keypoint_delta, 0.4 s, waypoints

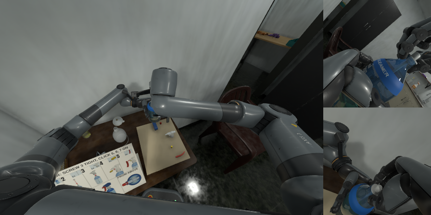R -32 364 375, -3 99 11, -15 -11 98, 15, tips 18 30 123, 25 64 124, 6 57 124, -14 43 56. L -26 446 369, 58 3 -82, -82 -1 -58, 74, tips 17 13 122, 26 -78 125, 6 -77 125, -16 -82 121. Base. Head 6 49. Camera 803, 0 75 66, 100 0 0

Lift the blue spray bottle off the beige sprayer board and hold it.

R500499500498499514502502486t503528489i498480492m500494497r500500500 L500500500520500514479500485t501459504i498519496m500511497r500506499 B500500500 E500500
